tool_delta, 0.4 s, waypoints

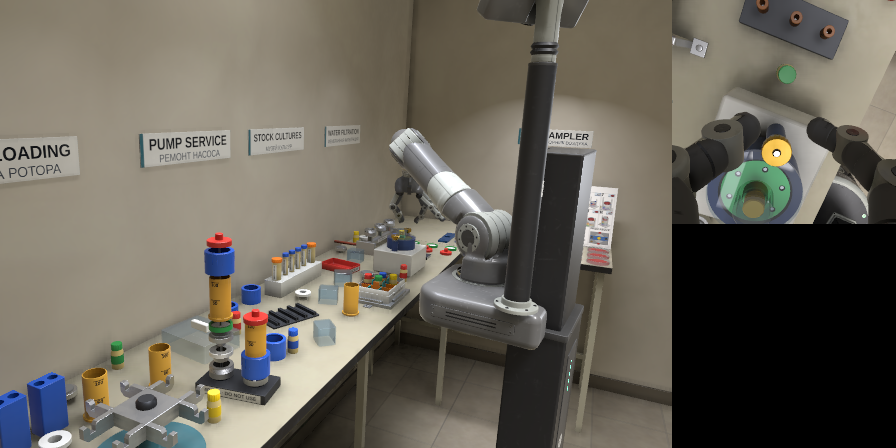R 298 411 1985, 7 98 20, 99 -4 -15, 35, tips 0 -31 176, 30 122 159, 0 28 178, -30 125 157. Base. Camera 595, 1 22 98, 100 -3 0

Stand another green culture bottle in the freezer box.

R524508574496499516501t500499500i500503497m500500500r500499501 B501500500
